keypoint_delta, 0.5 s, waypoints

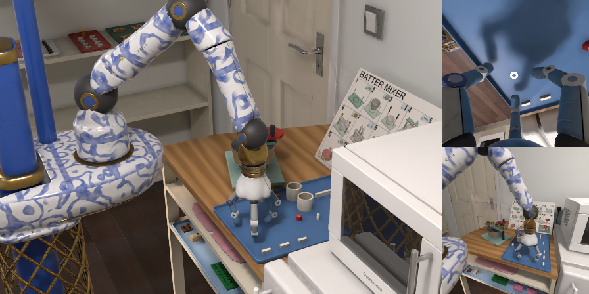R 47 924 1379, 0 100 -1, 85 -1 -53, 70, tips 0 -51 147, 33 19 141, -34 20 142. Base. Camera 1753, -2 45 89, 100 4 0

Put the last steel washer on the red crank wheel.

R500500500530500481470500519t500522486i486492492m515491491 B500500500
